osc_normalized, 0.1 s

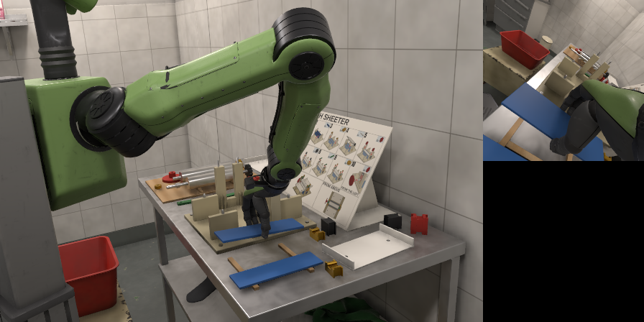R 362 -212 85, 1 3 -100, 38 92 3, 53, tips 15 13 124, 21 80 126, 4 81 125, -12 76 121. Base. Camera -352 -850 533, 70 66 -28, 67 -74 -6

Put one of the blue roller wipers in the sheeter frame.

[0.004, -0.002, 0.073, 0.000, 0.000, 0.000, 0.21, 0.000, 0.000, 0.000, 0.000, 0.000, 0.000, 0.000, 0.000, 0.000, 0.000, 0.000, 0.000, 0.000, 0.000, 0.000]
